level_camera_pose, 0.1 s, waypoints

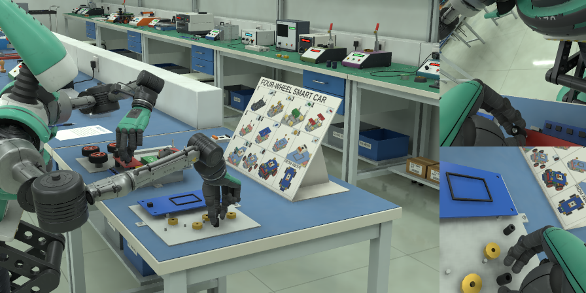R -14 556 1376, 0 100 0, 34 0 94, 25, tips 15 27 124, 24 68 125, 7 66 126, -10 40 66, -21 39 60. L -262 483 1640, -6 100 -4, 34 6 94, 4, tips 14 -34 124, 24 -53 126, 6 -54 125, -11 -43 55, -22 -42 51. Base. Camera 583, 0 27 96, 100 1 0
R497639594500600500534500594025t500500500i500500500m500500500r500500500l500500500 L435621660494600496534506594004t500500500i500500500m500500500r500500500l500500500 B500500500

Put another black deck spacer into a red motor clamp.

R497641594500600500534500594016t500504500i500496500m500494500 L435623660495600496534506594000t502490497i498508497m500504498l501502501
